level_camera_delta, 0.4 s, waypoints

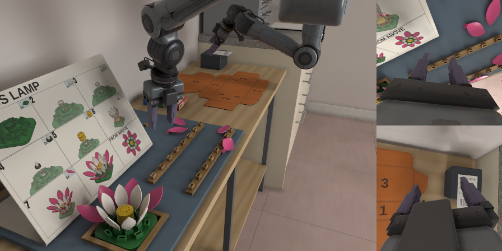R 113 380 1568, -48 79 39, 20 -33 92, 94. L -74 397 796, -10 98 15, 86 1 52, 46. Base. Camera 512, 0 46 89, 100 0 0

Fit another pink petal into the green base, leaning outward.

R500500500 L534540653490497493500 B500500500
